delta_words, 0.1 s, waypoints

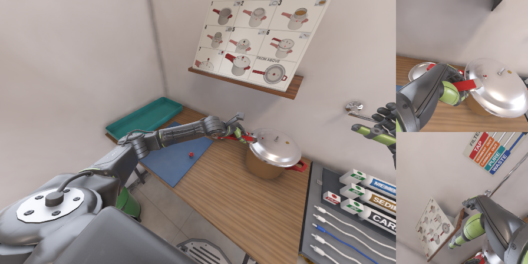R 373 171 219, -46 -16 88, 89 -10 45, 96, tips 15 -12 123, 21 106 124, 4 106 125, -13 107 122, -28 104 102. L 221 460 431, 67 72 -20, -25 -4 -97, 17, tips 15 -32 123, 21 -68 126, 3 -61 125, -13 -59 121, -27 -59 109. Base. Head 26 44. Camera 645, 0 69 72, 100 0 0

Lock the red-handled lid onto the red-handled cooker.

R right 1 tipaway 0 L left 1 down 1 away 1 tipaway 0 close 14t508450466i499538481m501510495l500500500 B501501500 E502499
